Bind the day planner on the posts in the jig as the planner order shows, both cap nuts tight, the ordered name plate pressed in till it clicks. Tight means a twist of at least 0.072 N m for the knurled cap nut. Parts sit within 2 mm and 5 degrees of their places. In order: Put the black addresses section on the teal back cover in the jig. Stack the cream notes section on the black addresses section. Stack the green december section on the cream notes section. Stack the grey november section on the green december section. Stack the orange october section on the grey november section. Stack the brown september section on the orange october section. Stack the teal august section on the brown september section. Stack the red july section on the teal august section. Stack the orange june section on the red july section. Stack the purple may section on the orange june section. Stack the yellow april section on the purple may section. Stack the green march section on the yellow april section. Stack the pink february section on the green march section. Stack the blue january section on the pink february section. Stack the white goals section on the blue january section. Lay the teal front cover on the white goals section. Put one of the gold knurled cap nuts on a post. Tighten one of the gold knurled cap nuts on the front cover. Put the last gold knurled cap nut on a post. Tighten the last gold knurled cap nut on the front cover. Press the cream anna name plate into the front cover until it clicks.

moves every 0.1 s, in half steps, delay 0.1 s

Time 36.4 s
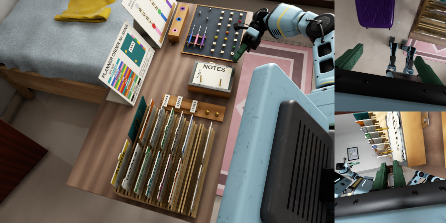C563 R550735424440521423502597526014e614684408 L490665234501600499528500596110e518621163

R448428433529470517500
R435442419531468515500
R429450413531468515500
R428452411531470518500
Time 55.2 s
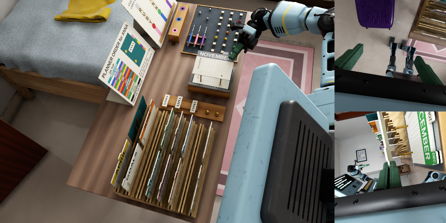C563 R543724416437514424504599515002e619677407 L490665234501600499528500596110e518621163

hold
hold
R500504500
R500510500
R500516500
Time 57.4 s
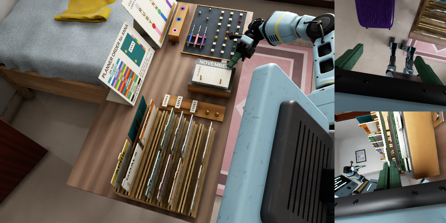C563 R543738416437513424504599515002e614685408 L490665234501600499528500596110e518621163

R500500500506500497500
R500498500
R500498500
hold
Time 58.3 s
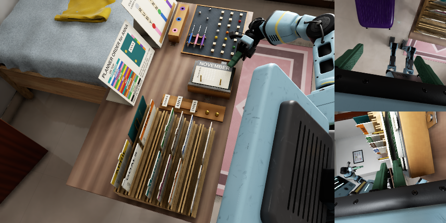C563 R544739417437517424505598517013e614685408 L490665234501600499528500596110e518621163

R532472531510492505500
R519448512517484509509
R496430479524476514500
R476428448529470517500
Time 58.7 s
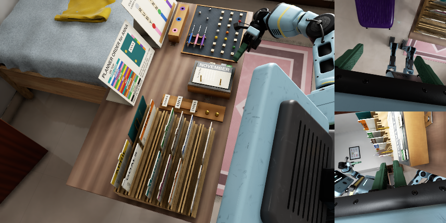C563 R550733424441520422501597524021e614684408 L490665234501600499528500596110e518621163

R460440419533468518500
R450456402535466520500e524474494
R443466392535466520500e513490496
R440468392535468520500e503500500
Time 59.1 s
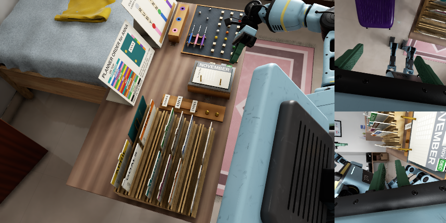C563 R543721408457532416480588544022e620676407 L490665234501600499528500596110e518621163

R443470392535468517500
R441472390535466517500
R440476392533466518500
R439480393533466521500
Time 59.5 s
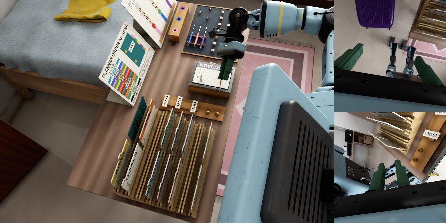C563 R531715385472549417457570556022e618677407 L490665234501600499528501596110e518621163

R439488390535468520500
R439496390533468518500
R437498392533468518500
R437500392535466520500
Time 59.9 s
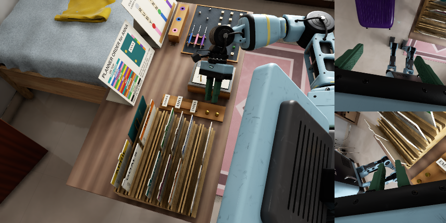C563 R518712362484566427434548558022e602684410 L490665234500600499528501596110e518621163

R437500392535466520500e362522484
R437500395535468520500e358510471
R437500395535468520500e357500458
R438502396533468518500
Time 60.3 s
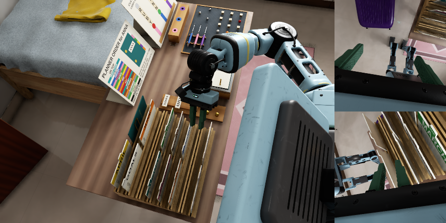C563 R504712339490581443415523548022e573690406 L490665234500600499528501596110e518621163

R444504408531470515500
R453508423526476514500
R471510451517486509500
R485512475508492506500
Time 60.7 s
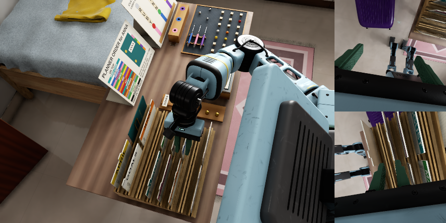C563 R492713319490591460405503531022e547688394 L490665234501600499528501596110e518621163

hold
hold
R500500500
hold
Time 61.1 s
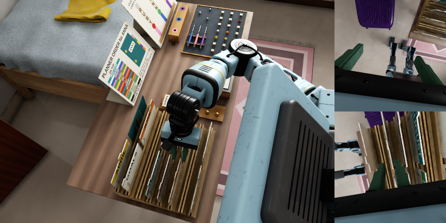C563 R490715315489592463404500527022e543688391 L490665234501600499528500596110e518621163

R500502500
R499514501
R497530500499502499500
R496548498
R497556500
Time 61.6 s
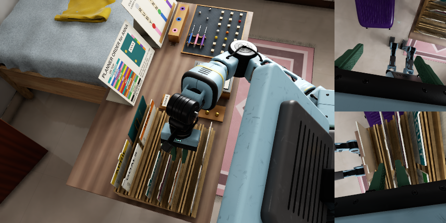C563 R489719315489592462404500528022e543690391 L490665234501600499528500596110e518621163

R500550500
R500534500
R500516500
R500506500
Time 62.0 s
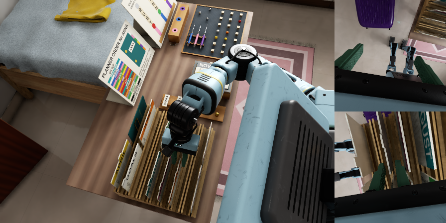C563 R489728315489592462404500528022e545695391 L490665234501600499528500596110e518621163

hold
R500500500500500500478
hold
hold
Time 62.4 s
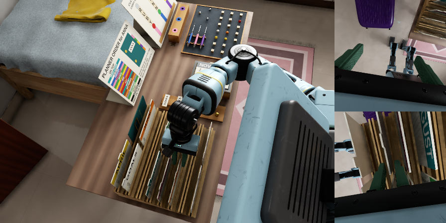C563 R489729315489592462404500528012e545695391 L490665234501600499528500596110e518621163

hold
R500498500
R500484500
R500468500
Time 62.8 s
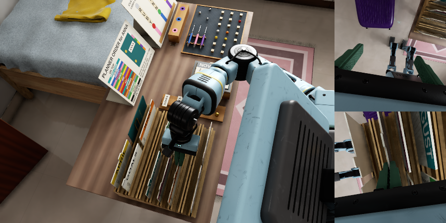C563 R489728315490592462404501528002e545695391 L490665234501600499528500596110e518621163

R500446500
R500432500e489460500
R500438500
R500456500
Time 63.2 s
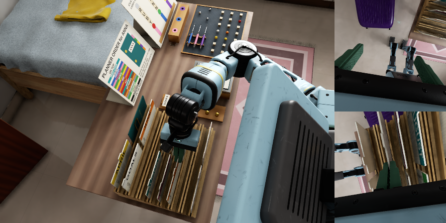C563 R489716315489592462404500528002e543690391 L490665234501600499528500596110e518621163

R500478500
hold
hold
R501484501497502500500
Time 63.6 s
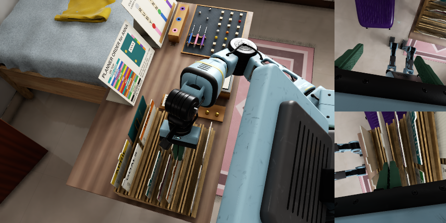C563 R489712315489592462404500528002e542687391 L490665234501600499528500596110e518621163

R503464503494506497500
R508434512486512494500
R513416520478520488500
R524424538472526485500
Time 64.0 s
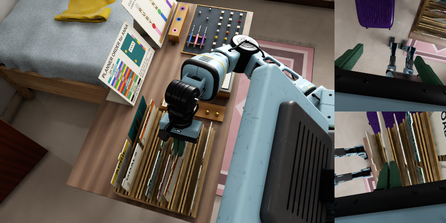C563 R490702317490589456406506534002e543684392 L490665234501600499528500596110e518621163

R535448555468528483500
R545482578464532482500
R552508591464534479500e630526560
R556522598464534479500e643520550
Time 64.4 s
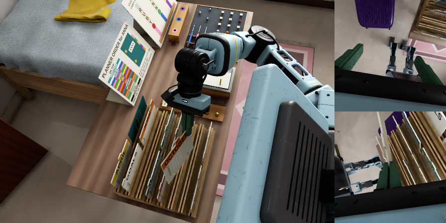C563 R498694330489578439418528550002e557685401 L490665234501600500528500596110e518621163

R556524598462532480500e647510538
R556526598462532480500
R555526602465534480500
R555524602465534480500
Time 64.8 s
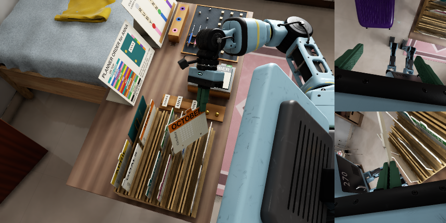C563 R511699352482561423438554557002e589687410 L490665234501600499528500596110e518621163

R555526602464534482500
R553526604464534482500
R553526604464532479500
R553528604464532479500
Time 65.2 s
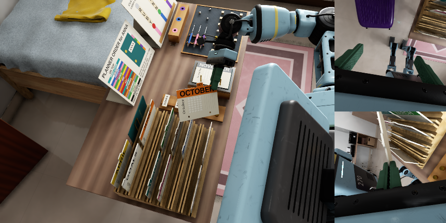C563 R522704374468543415462576553002e613679409 L490665234501600500528500596110e518621163

R552530602464534482500
R552534602464534482500e527488491
R550540601465532480500
R548542598465532480500
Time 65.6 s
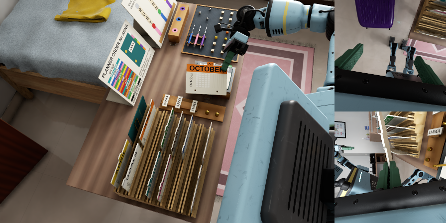C563 R533711396452526416485592536002e622673406 L490665234500600500528500596110e518621163

R544546591467530482500
R534546572474522486500
R522544547482514489500
R511534523490508495500
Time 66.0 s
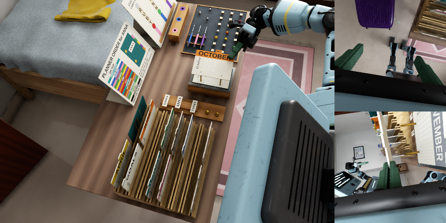C563 R542720414438515423502598517002e621675406 L490665234500600499528500596110e518621163

R503524506
hold
R499504499
hold
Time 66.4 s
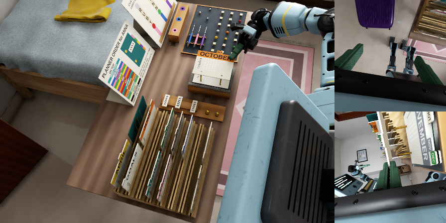C563 R543724416437513424504599514002e619677407 L490665234501600499528500596110e518621163

hold
R499504499
R499510499
R497518500
R499520501
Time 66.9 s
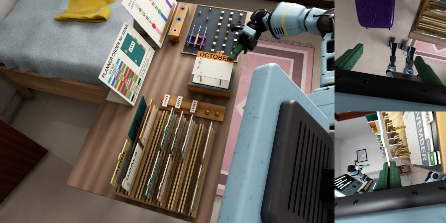C563 R543725416437514424504599514002e619678407 L490665234501600499528500596110e518621163

R500520500
R500516500
R499516499
R500514500
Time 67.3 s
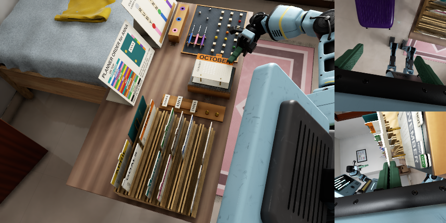C563 R543729416437513424504599514002e617680408 L490665234501600499528500596110e518621163

R500512500
R500510500
hold
hold
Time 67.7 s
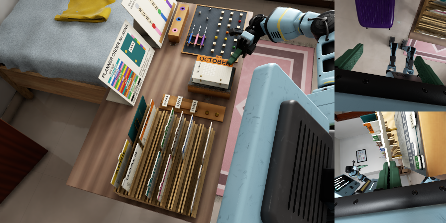C563 R543732416437513424504599514002e616682408 L490665234501600499528500596110e518621163

hold
R500506500
R500514500
R499524499
R500530500
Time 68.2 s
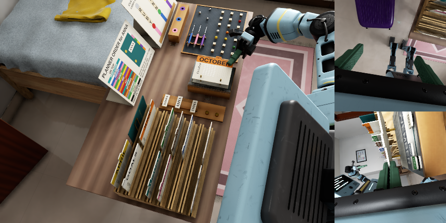C563 R543733416437513424504599514002e616683408 L490665234501600499528500596110e518621163

R500526500
R499518499501500499511
R499506499503500497500
R501500499506500497500
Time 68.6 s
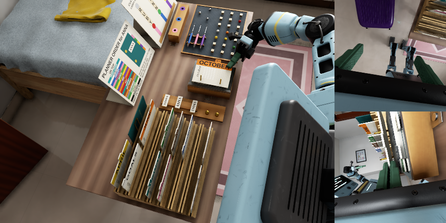C563 R542739416437514424504599514009e614686408 L490665234501600499528500596110e518621163

R501498499
hold
hold
R505500509
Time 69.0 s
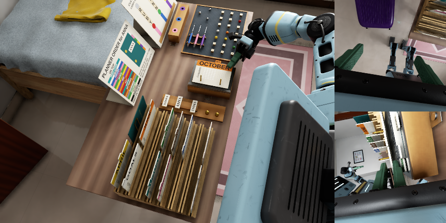C563 R543739415437516424505598517013e615684408 L490665234501600499528500596110e518621163

R514500517
R526500531
R534494539503498500500
R531476534510492505500
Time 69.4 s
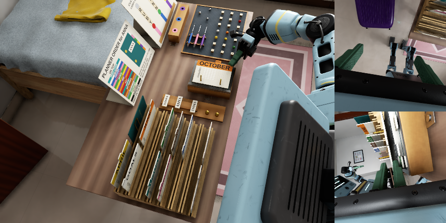C563 R545738419437516424505598517013e614685408 L490665234501600499528500596110e518621163

R519456518518484511509
R497434491529472517500
R476422465538464520500
R455428440542460521500
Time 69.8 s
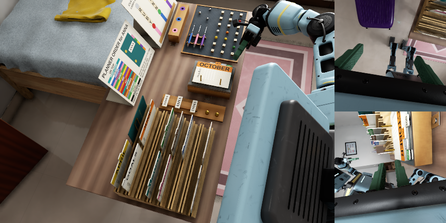C563 R549730423445522420495595530022e614683408 L490665234500600499528500596110e518621163

R443440425543458523500
R435450419544458524500
R431454417543458526500
R429460416542458524500
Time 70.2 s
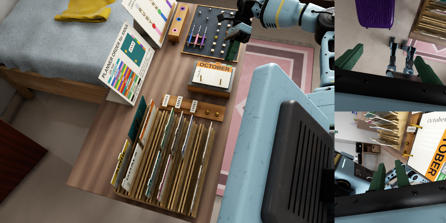C563 R538717408465541416467579552022e616678408 L490665234501600499528501596110e518621163

R426466415543458523500
R425478414543458523500
R424488415543460523500e420524509
R422496414543460523500e411520504
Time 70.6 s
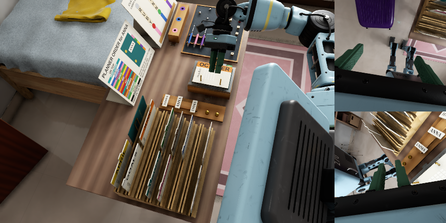C563 R523710390482563424437552558022e605683410 L490665234500600499528501596110e518621163

R421498412543458526500e400520498
R419502414543458526500e390516491
R419502417543460523500e389508484
R429504427538464520500
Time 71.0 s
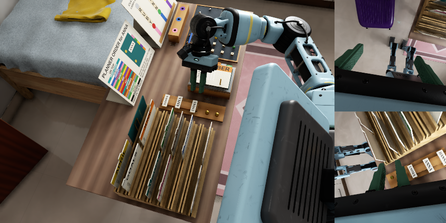C563 R506709371490582444414521546022e584687409 L490665234500600499528501596110e518621163

R443506439531470518500
R464510462519482512500
R482510484510492505500
R494508497
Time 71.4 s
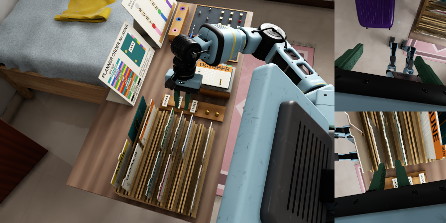C563 R493711358489592461404501529022e566688404 L490665234501600499528500596110e518621163

R499504499
hold
hold
R500514500
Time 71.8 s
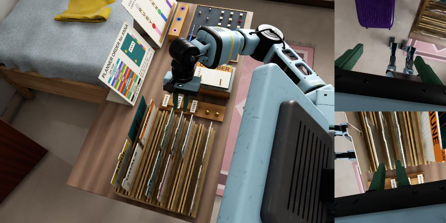C563 R492712358489592462404500528022e565688404 L490665234500600499528500596110e518621163

R501530499501500501500
R503548500
R503556500
R500550500
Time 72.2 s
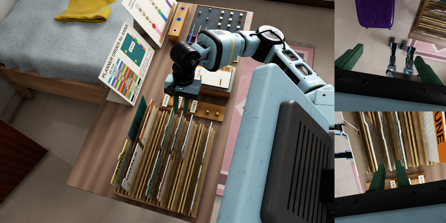C563 R493717358489592463404499528022e567690404 L490665234501600499528500596110e518621163

R500534500
R501518501
hold
hold
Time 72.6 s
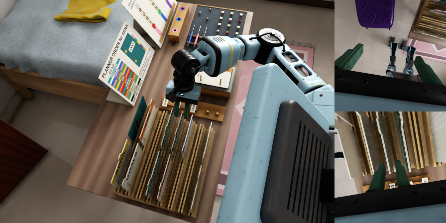C563 R493725358489592463404500528022e568693404 L490665234501600499528500596110e518621163

R499498499500500500478
hold
R500500500
hold
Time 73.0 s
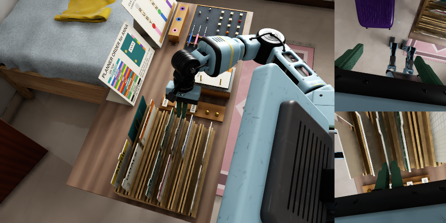C563 R493725358489592463404500528003e568693404 L490665234501600499528500596110e518621163

R500498500
R500486500
R500468500
R500444500
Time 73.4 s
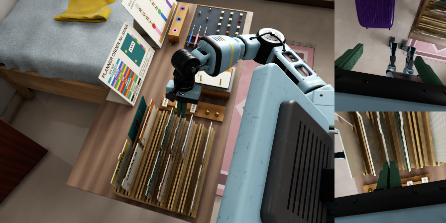C563 R493723358489592463404500528002e568693404 L490665234501600499528500596110e518621163

R500432500
R500438500
R500458500
R499478499
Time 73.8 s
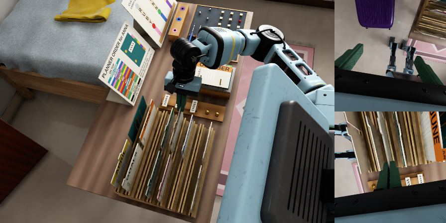C563 R493711358489592463404499528002e566688404 L490665234501600499528500596110e518621163

hold
R500500500
hold
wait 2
R501484501497502500500
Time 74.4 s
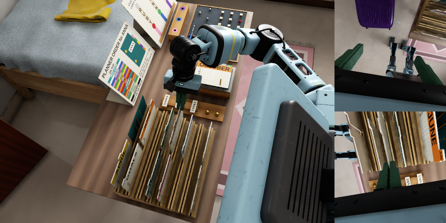C563 R493709358489592463404500528002e565688404 L490665234501600499528500596110e518621163

R504464504493506498500
R511434509485512492500e503474503
R519418515478520488500e511468506
R530430526471528483500
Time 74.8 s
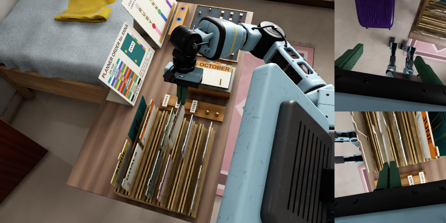C563 R494699359489589456406505534002e565685404 L490665234500600499528500596110e518621163

R543460540464534479500
R552498553457538477500
R559530563453542476500
R561548569451544474500
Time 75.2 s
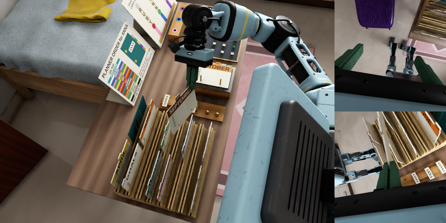C563 R504693368488576436421531552002e577683408 L490665234501600499528500596110e518621163

R563550570453544476500
R561550569453542476500
R561550571454542474500
R560550573454542474500
